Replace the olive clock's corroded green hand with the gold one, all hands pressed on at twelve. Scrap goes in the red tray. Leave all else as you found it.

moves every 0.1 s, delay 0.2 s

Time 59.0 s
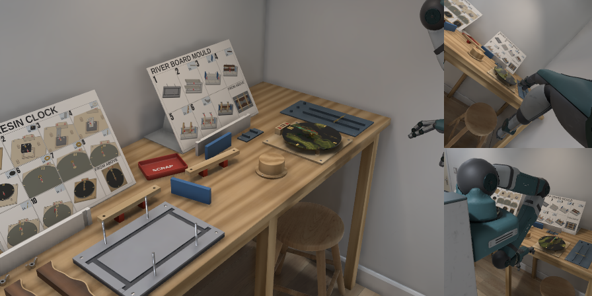C528 R652674585463588529438453562096t515488623i521606624m504606625e645578596

hold
Rm500498500
Ri498500500m500481499
Ri496500500m500456485
Ri495500500m501445462
Rm502460457
Ri498500500m502483469
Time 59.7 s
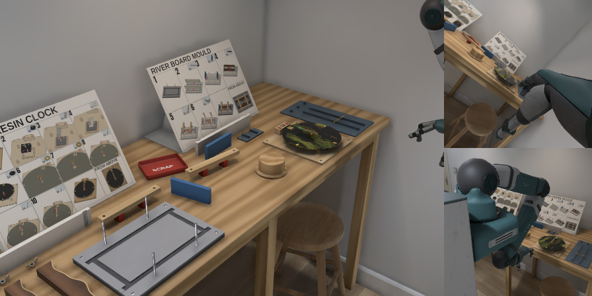C528 R652674585463588529438453562085t515488623i518605624m504572617e645578596

Rm501496487
Rm500499494
Rt500501500i500499500m500500496
R499495506499501499500t500512501i500489501
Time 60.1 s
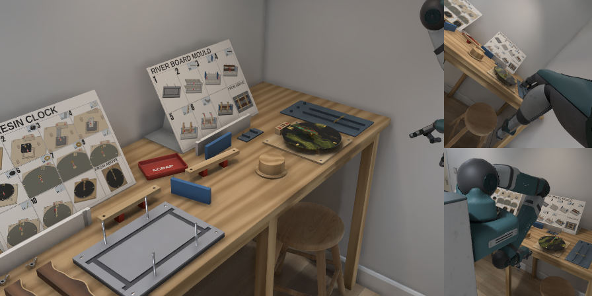C528 R652674585463588529438453562072t515488623i516605624m506544578e645578596

R498487515498503498500t500514501i500488501
R496478525497506497500t500513499i499485495m500500499
R495472533497507496500t500511493i500486488
R494467538496507495500t500513485i500487483
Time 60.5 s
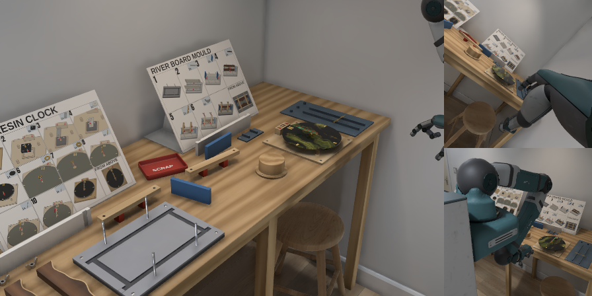C528 R651671589466589529439455565054t515500624i516593625m506544575e646573598

R493464541495507494500t500510485i501490488
R493462543495507494500t501511489i501490494
R494462544495507495500t501511495i501491499
R495462544495506495500t501509498i500495500
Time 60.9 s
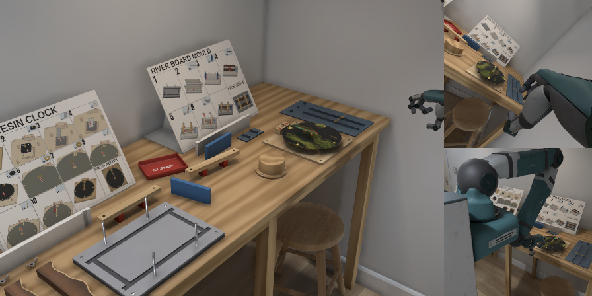C528 R649658604475593526443464574030t516515610i516576608m506544574e652545605

R494462545494506494500t500503499i500497500
R494462545494505494500i500498500
R494462544494505495500t500499500
R495463543494504495500t501501500i500499500
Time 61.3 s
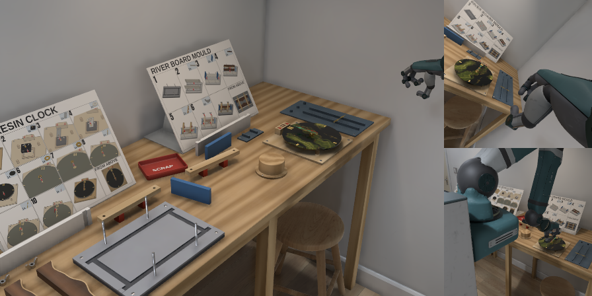C528 R646642622484597520447474581017t516524606i517569608m506544574e665514600

R495463543494504495500t501503499i501495498m500500499
R495466540494503495500t500502500i500499500m500500501
R495469536495503496500t500504499i500496499m500500499
R496473532496502497500t500501501i500502501m500500501
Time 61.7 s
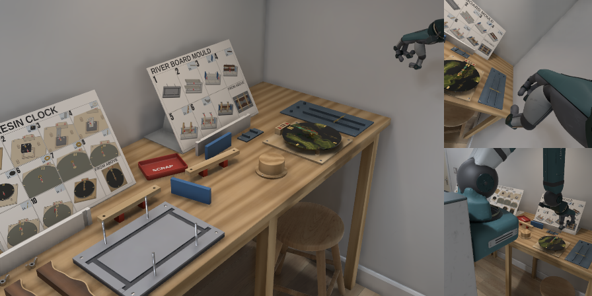C528 R644627640491599513451484586014t517525606i518565607m506544574e677496590

R497477528496502497500
R498482523497501498500
R498485518498501498500t500499500
R499490512498501499500
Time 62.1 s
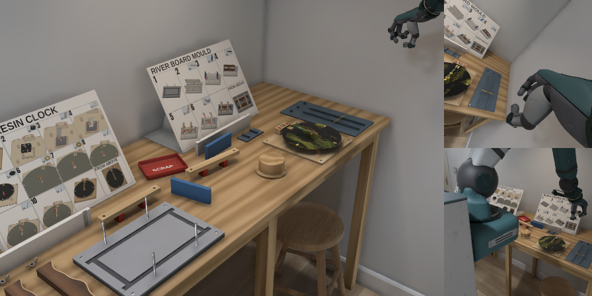C528 R642617652496600507453492588013t517527607i518567608m506544574e682491585

hold
R501499502500500500500
hold
hold
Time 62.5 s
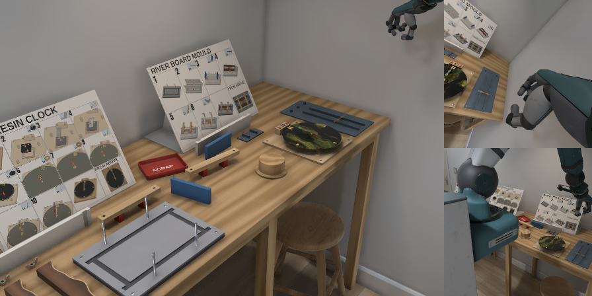C528 R642613656497600504453495588014t517526606i518567608m506544575e684490585

R500502499
R500506499e500506500
R500511500e500512500
R500517500e500517499
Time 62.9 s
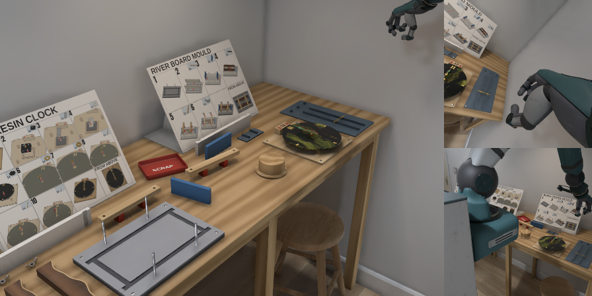C528 R642614656497600505453495588014t517526606i518567608m506544575e684490585

R500521500e500521500
R500526500e499524502
R500527500e498525503
R500525500e499524502
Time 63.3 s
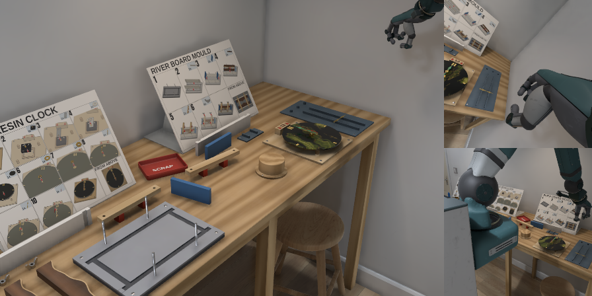C528 R642621656497600505453495588014t517526606i518567608m506544575e684497585

R500523500e500523500
R500522500e500523500
R500522500e500522500
R500521500e500521500
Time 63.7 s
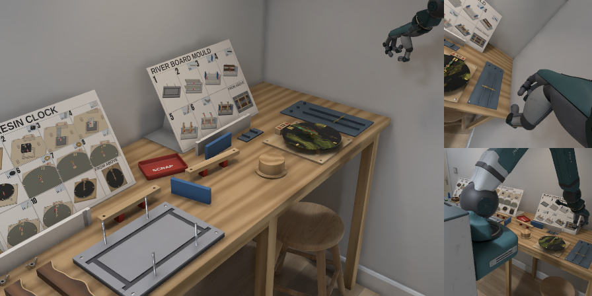C528 R642632656497600505453495588014t517526606i518567608m506544575e683507586

R500521500e500521500
R500520500e500521499
R500521500e500522500
R500522500e500522500
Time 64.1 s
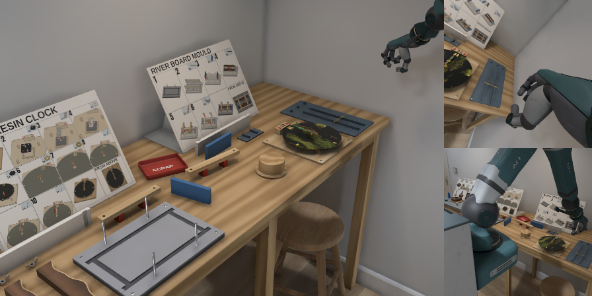C528 R642641656497600505453495588014t517526606i518567608m506544575e683516586

R500522500e500522500
R500521500e500521500
R500520500e500520500
R500520500e500520500
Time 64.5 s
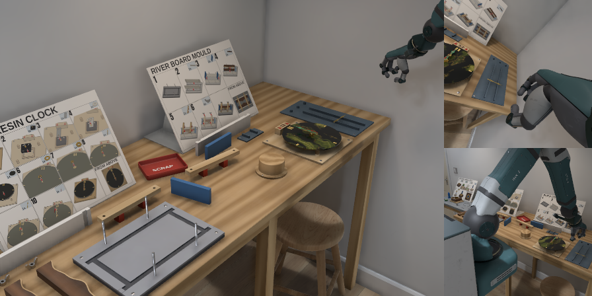C528 R642650656497600505453495588014t517526606i518567608m506544575e683525586

R500520500e500521500
R500521500e500521500
R500520500e500521500
R500518500e501519498
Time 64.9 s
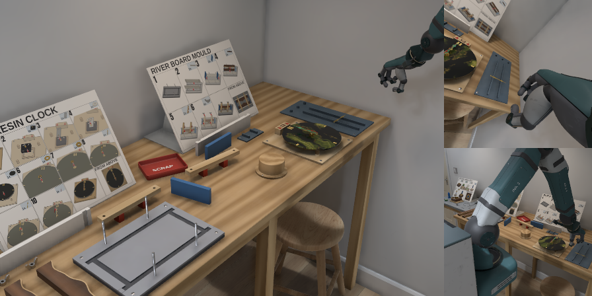C528 R642658656497600505453495588014t517526606i518567608m506544575e683533586

R501512500e503516496
R501506500e502509497
hold
hold
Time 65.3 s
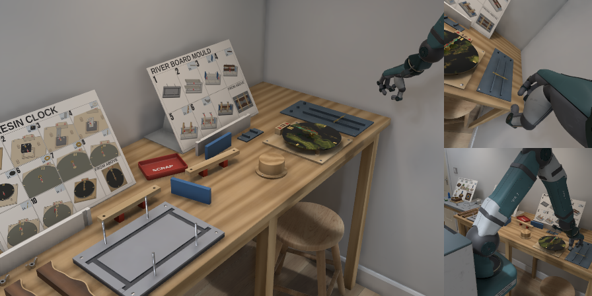C528 R642665656497600505453494588014t517526606i518567608m506544575e683541585

hold
hold
hold
B500500502
B500500508
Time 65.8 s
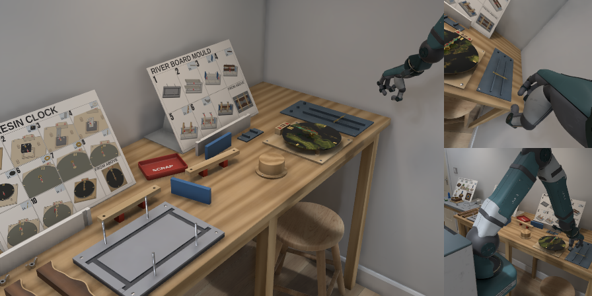C528 R642665656497600505453495588014t517526606i518567608m506544575e684542585

B500500517
B500500526
R499500499 B500500534
B500500542
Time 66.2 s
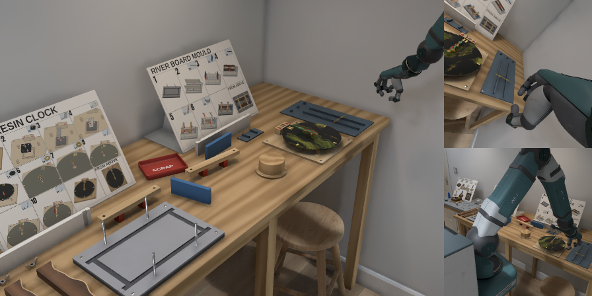C528 R638665654497600505451495587014t517526606i518567608m506544575e682542584

B500500549
B500500556
B500500562
R499500500 B500500568
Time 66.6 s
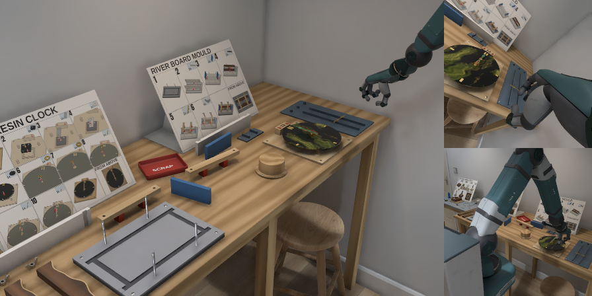C528 R623665642497600504440495580014t517526606i518567608m506544575e676542580

B500500573
B500500578
B500500582
R500500499 B500500584
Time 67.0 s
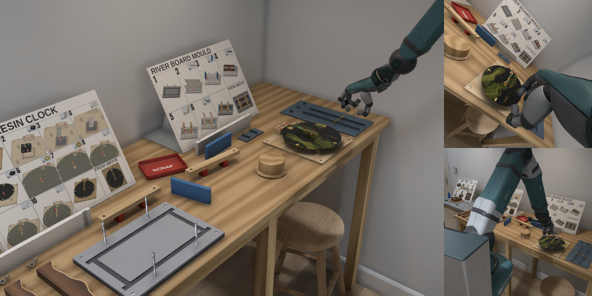C528 R602665621496600503425495566014t517526606i518567608m506544575e668542571

B500500586
B500500587
B500500588
B500500587
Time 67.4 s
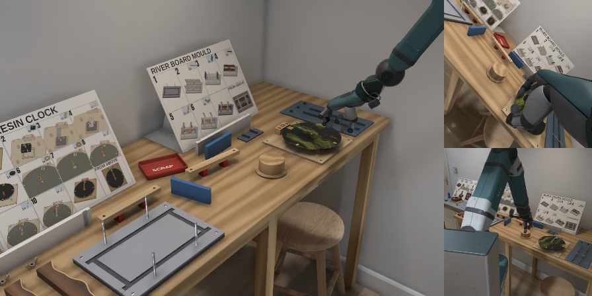C528 R584665590495600502412495546014t517526606i518567608m506544575e659542558

B500500586
B500500583
B500500580
B500500576
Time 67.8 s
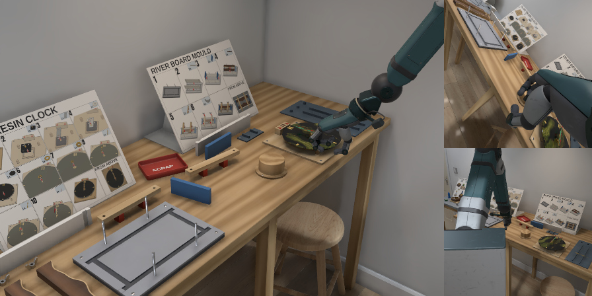C528 R573665555495600501403495523014t517526606i518567608m506544575e654542542

B500500572
R500500500 B500500566
B500500560
B500500553
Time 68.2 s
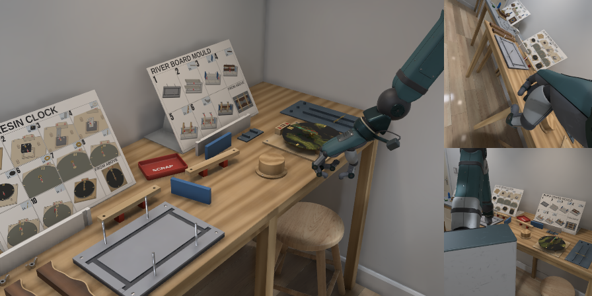C528 R571665524495600500400495502014t517526606i518567608m506544575e653542528

R500500501 B500500546
B500500539
B500500531
B500500522
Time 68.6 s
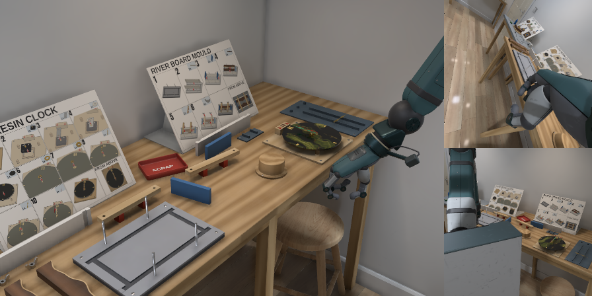C528 R573665502495600499401495487014t517526606i518567608m506544575e654542518

R500500500 B500500513
R500500501
B505500500
B513500497
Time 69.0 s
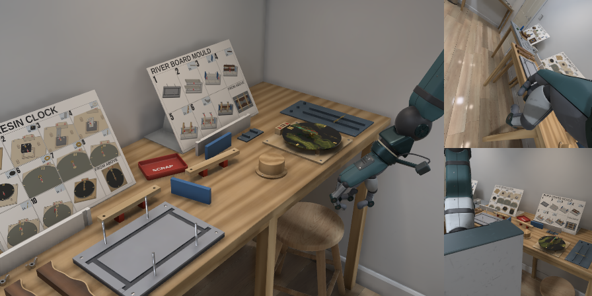C528 R575665494495600499402495481014t517526606i518567608m506544575e655542514

B522500494
B531500492
R499501500 B539500490
B547500489
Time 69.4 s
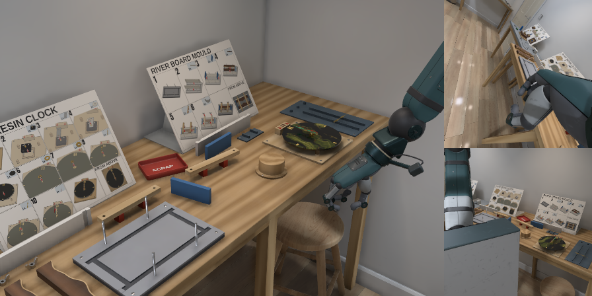C528 R569665493495600499402494482014t517526606i518567608m506544575e651542512

B553499487
B559499486
B564499486
B569499486
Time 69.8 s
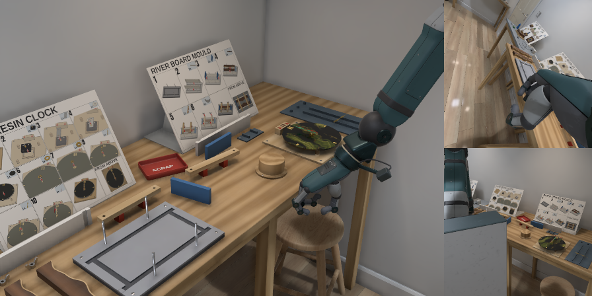C528 R551665489495600499401494486014t517526606i518567608m506544575e634542505

B572499484
B574499484
B574499484
B574499483
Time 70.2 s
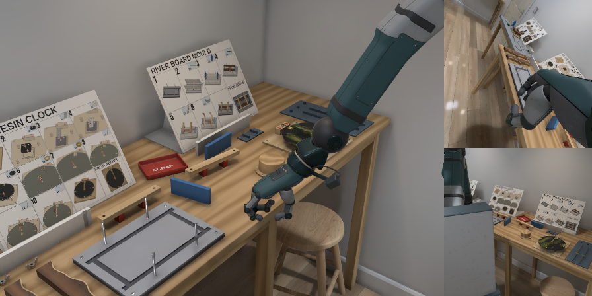C528 R523665483495600499401495490014t517526606i518567608m506544575e609542496

B572499483
B571499484
B566499485
B562499486
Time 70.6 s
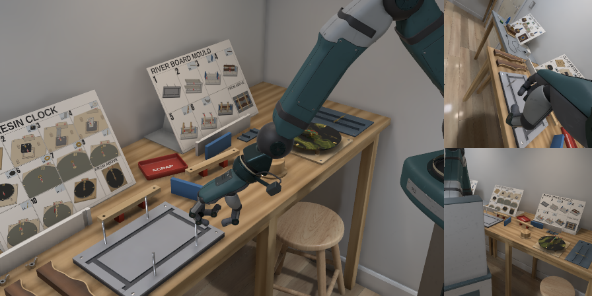C528 R494665478495600500400495495014t517526606i518567608m506544575e580542487

B556499488
B550499490
B542500491
B534500493
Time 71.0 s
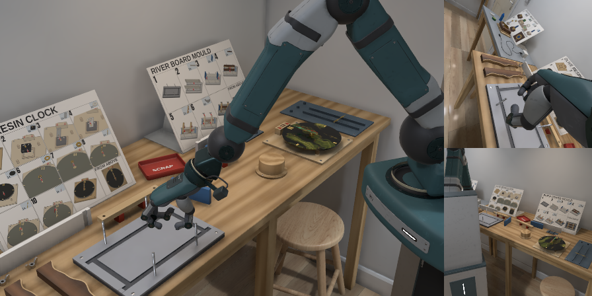C528 R470665475495600500400495499014t517526606i518567608m506544575e555542481

B526500494
B517500495
B508500498
hold
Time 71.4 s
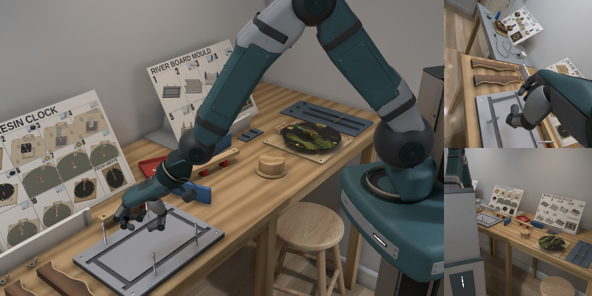C528 R457665474495600500400495501014t517526606i518567608m506544575e541542478

hold
hold
hold
R498501514500503500500
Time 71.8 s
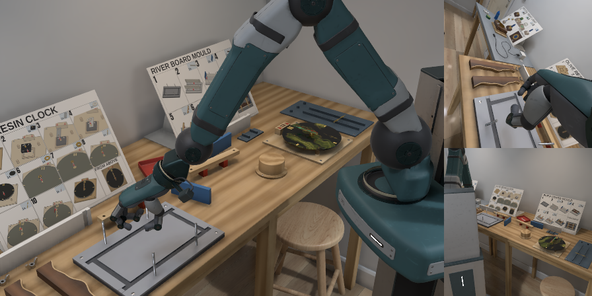C528 R457665474495600500400495501014t517526606i518567608m506544575e539542477

R496501528500506500500
R495502541500509500500
R495502548500510500500
R497502555500511500500
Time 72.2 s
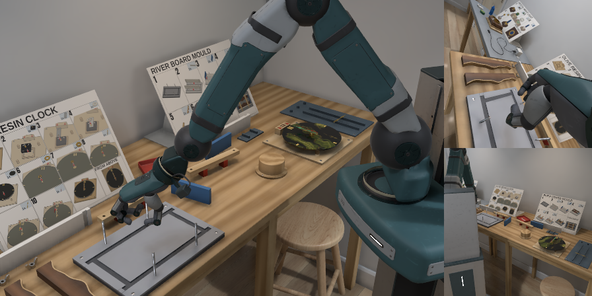C528 R456665481495600500400495506014t517526606i518567608m506544575e538542479

R500502558500512500500
R502502561501512500500
R504502561501512500500
R507502560501512500500
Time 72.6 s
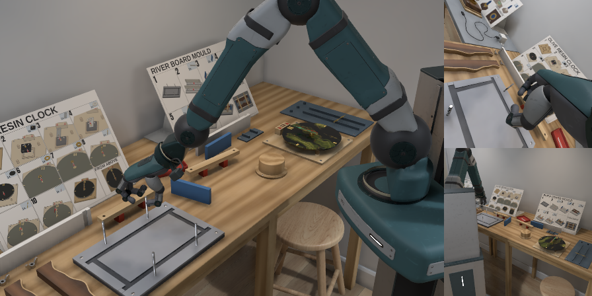C528 R454666503495600500403495522014t517526606i518567608m506544575e537544488

R510502560501512500500
R513502560501512500500
R515502559501511500500
R518503558501511500500
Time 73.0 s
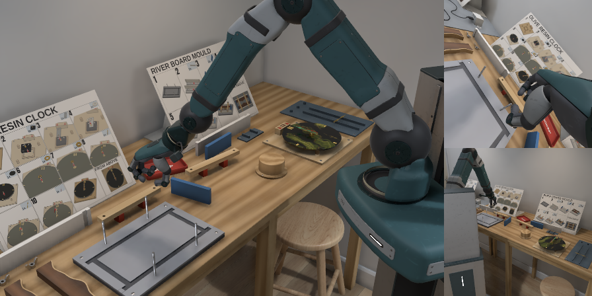C528 R457667527495600502408495538014t517526606i518567608m506544575e537546497

R520502558500512500500
R523502556500512500500
R525502555501511500500
R527503554501511500500
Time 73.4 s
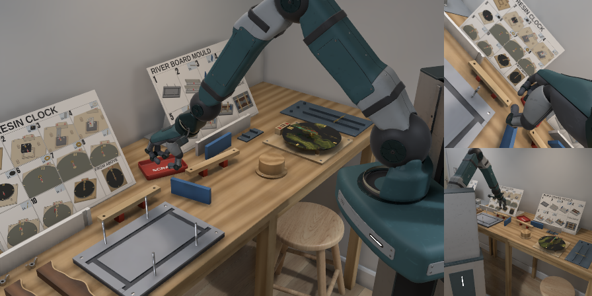C528 R464668550496600502415495553014t517526606i518567608m506544575e539548507

R529502554501511500500
R531502552500511500500
R534502551500511500500
R536502549501511500500
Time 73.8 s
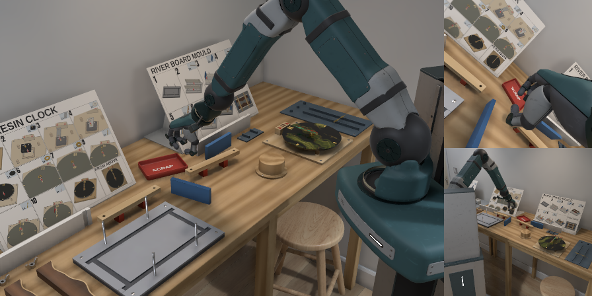C528 R475669572496600503425495566014t517526606i518567608m506544575e543550516

R538502547501511500500
R539502546500511500500
R541502545500511500500
R543502543501510500500
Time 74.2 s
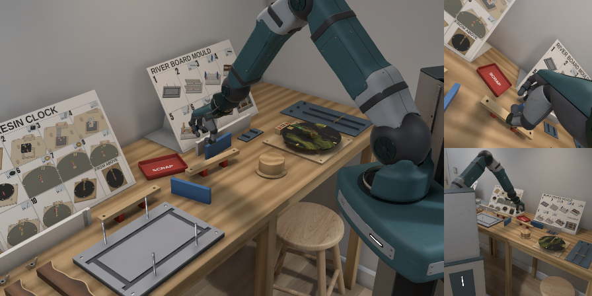C528 R489670591496600504436495577014t517526606i518567608m506544575e548552524

R544502541501510500500
R546502539500510500500
R547502537500511500500
R549502535500511500500
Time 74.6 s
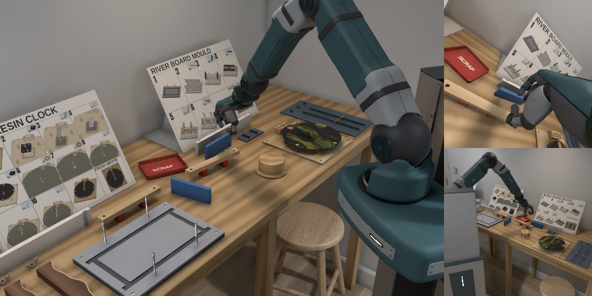C528 R506671608497600505449494586014t517526606i518567608m506544575e555555531

R550502534501510500500
R551502532501510499500
R553502530500510500500
R554502528500510500500
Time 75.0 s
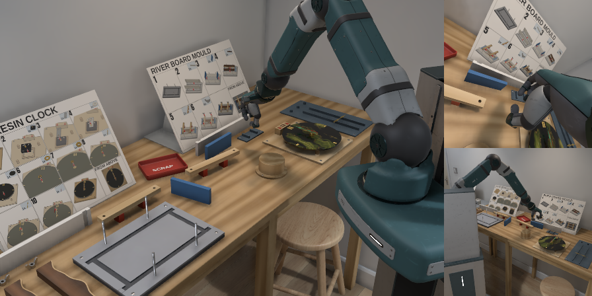C528 R525672622498600505462494592014t517526606i518567608m506544575e563557538

R554502525500510500500
R555502523500510500500
R555501521501510500500
R554501518501509500500
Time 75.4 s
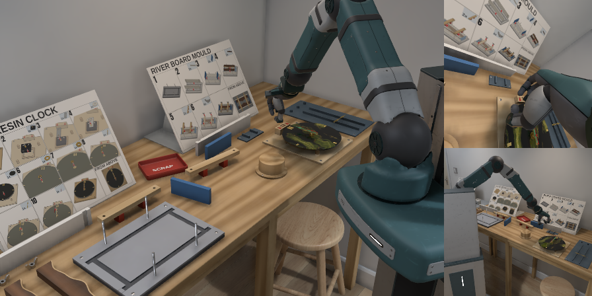C528 R546673633498600505476495597014t517526606i518567608m506544575e572559543

R551502515500509500500
R545504513500508500500
R537507510500506499500
R526512506500504499500
